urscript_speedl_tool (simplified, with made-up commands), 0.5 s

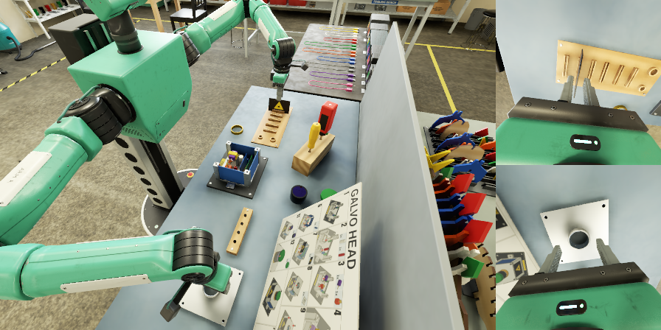R -110 618 147, 0 100 1, -94 0 34, 70. L 129 573 912, 1 100 0, -33 0 -94, 20. Base. Camera 666, -2 75 66, 100 3 0

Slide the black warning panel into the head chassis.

right: speedl(in_tool([0.000, 0.000, 0.000, 0.00, 0.00, 0.00]), a=5)
right: rq_move(93)
left: speedl(in_tool([-0.001, 0.001, 0.042, 0.00, 0.00, 0.00]), a=5)
left: rq_move(209)
set_base([0.000, 0.000, 0.000])
